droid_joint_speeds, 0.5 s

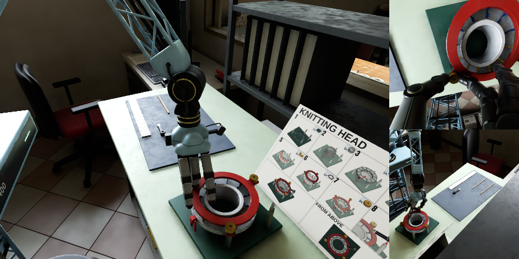R joints -31 37 -37 121 29 32 65, 607 -29 116, -1 -11 -99, -1 -99 11, 17, tips 0 -22 176, 30 96 176, 0 19 178, -30 94 176. Torso joints 580. Base. Camera 476 -516 632, 23 79 -57, 96 -28 0

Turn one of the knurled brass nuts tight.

[0.00, 0.00, 0.00, 0.00, 0.00, 0.00, 0.00, 0.81, 0.000, -0.054, 0.016, 0.000, 0.007, -0.004, 0.000, 0.069, 0.027, 0.000, 0.008, -0.004, 0.000, 0.000, 0.000, 0.000]
